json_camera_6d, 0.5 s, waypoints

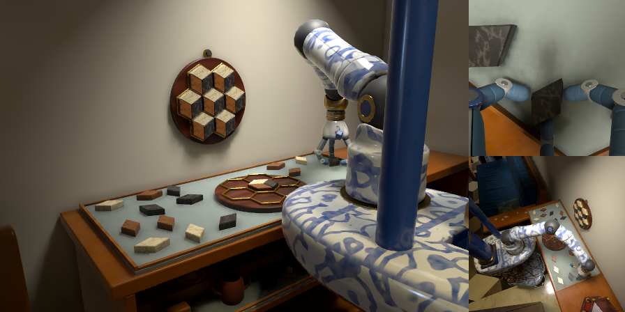R 335 25 1302, 2 97 25, -81 -13 57, 47, tips 0 -32 133, 27 16 132, -27 16 133. Base. Camera 374, -3 -97 -25
{"arm": {"position": [0.335, 0.025, 1.302], "rotation": [-0.585, 0.215, -0.782, -0.811, -0.127, 0.572], "gripper": 0.047, "thumb": [0.000, -0.032, 0.133], "index": [0.027, 0.016, 0.132], "middle": [-0.027, 0.016, 0.133]}, "base": [0.000, 0.000, 0.000]}

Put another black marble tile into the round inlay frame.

{"arm": {"position": [0.335, 0.024, 1.302], "rotation": [-0.590, 0.208, -0.780, -0.807, -0.130, 0.576], "gripper": 0.024, "thumb": [0.000, -0.024, 0.131], "index": [0.020, 0.011, 0.130], "middle": [-0.018, 0.011, 0.130]}, "base": [0.000, 0.000, 0.000]}
